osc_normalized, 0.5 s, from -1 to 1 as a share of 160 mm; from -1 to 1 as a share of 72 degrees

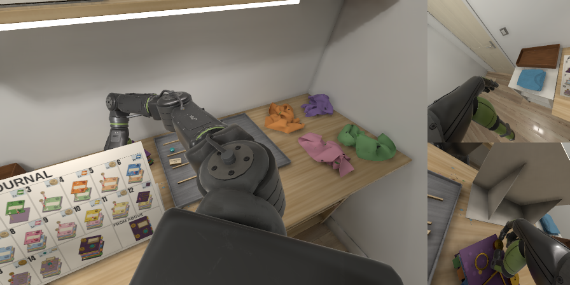R 476 -440 63, 0 0 -100, -21 98 0, 11, tips 17 29 105, 19 65 107, 6 45 63, -10 42 56, -22 42 51. L 497 225 523, 0 0 -100, -100 0 0, 96, tips 15 12 123, 21 -106 124, 4 -106 125, -13 -107 122, -28 -104 102. Base. Head -75 45. Camera 42 -76 623, 18 -69 -70, -97 -26 0

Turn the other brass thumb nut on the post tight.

[-0.013, -0.009, -0.003, -0.002, -0.001, -0.448, 1.00, 0.000, 0.000, 0.000, 0.000, 0.000, 0.000, 0.000, 0.000, 0.000, 0.000, 0.000, 0.000, 0.000, 0.000, 0.000, -0.002, -0.004, 0.001, 0.000, 0.000, 0.000, -1.00, 0.000, 0.000, 0.000, 0.000, 0.000, 0.000, 0.000, 0.000, 0.000, 0.000, 0.000, 0.000, 0.000, 0.000, 0.000, 0.000, 0.000, 0.000, 0.000, 0.000]
